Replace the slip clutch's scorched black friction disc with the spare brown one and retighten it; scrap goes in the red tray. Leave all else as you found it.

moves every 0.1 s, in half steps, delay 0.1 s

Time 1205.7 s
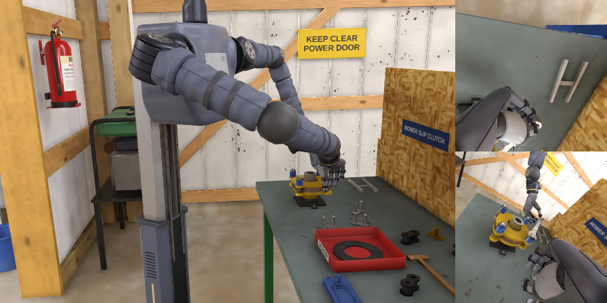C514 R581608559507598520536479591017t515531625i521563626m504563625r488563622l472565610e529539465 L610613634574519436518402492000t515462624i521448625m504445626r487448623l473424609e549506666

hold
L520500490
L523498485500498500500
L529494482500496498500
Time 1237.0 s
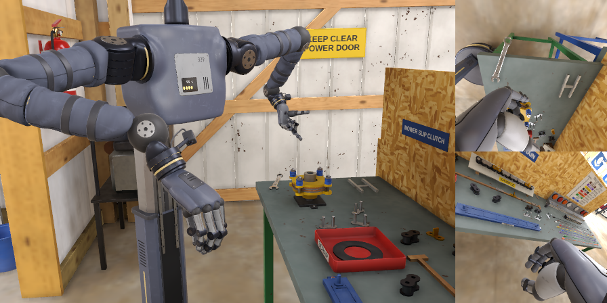C514 R490584418499600501586501449017t515531625i521563626m504563625r488563622l472565610e391514435 L581577665570519432523403497071t515512623i515395624m506457575r490460566l479461560e570490641

L512504491498498492500
L518504488498498490500
L523506483495496487500
L527508480494494483500e502510500
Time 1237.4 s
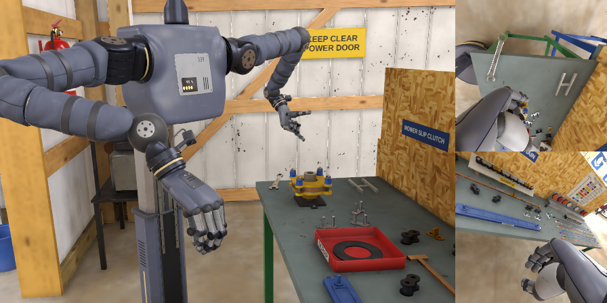C514 R490584418499600501586501449017t515531625i521563626m504563625r488563622l472565610e391514435 L584578663572515432519402499071t515512623i515395624m506457575r490460566l479461560e570490642

L530508477494494481500e505514497
L534508475496492478500e504514499
L537508472495488477500e504516499
L541506471495486475500
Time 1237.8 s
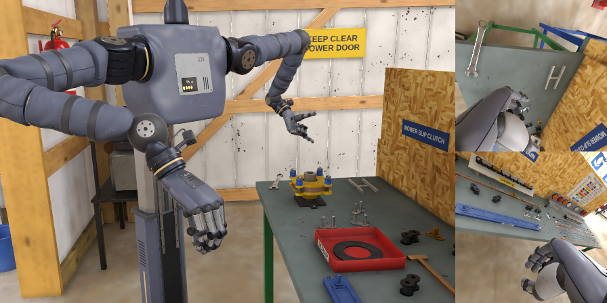C514 R490584418499600501586501449017t515531625i521563626m504563625r488563622l472565610e391514435 L590579659576501436504400503071t515512623i515395624m506457575r490460566l479461560e570493642

L541506471494484473500
L541506471494482471500
L541504473496478470500e504524499
L540502475496474470500e505524497
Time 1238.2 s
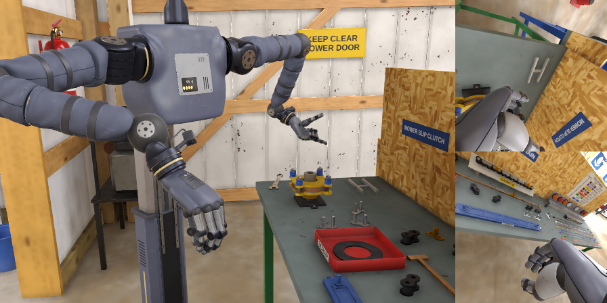C514 R490584418499600501586501449017t515531625i521563626m504563625r488563622l472565610e391514435 L600580653582482446483402507071t515512623i515395624m506457575r490460566l479461560e570496642

L534502479498472472500e504526499
L532502479498468472500
L527502484499464474500
L521502485499460478500
